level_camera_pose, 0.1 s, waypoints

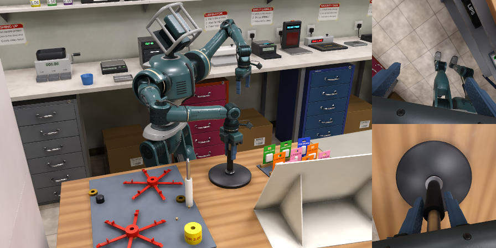R 170 792 1367, -1 100 0, 48 0 -88, 35. L 295 662 1870, 0 100 0, -53 0 -85, 110. Base. Camera 907, -1 42 91, 100 3 0
R543698592499600500548500412035 L574666717500600500447500415110 B500500500

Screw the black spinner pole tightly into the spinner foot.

hold
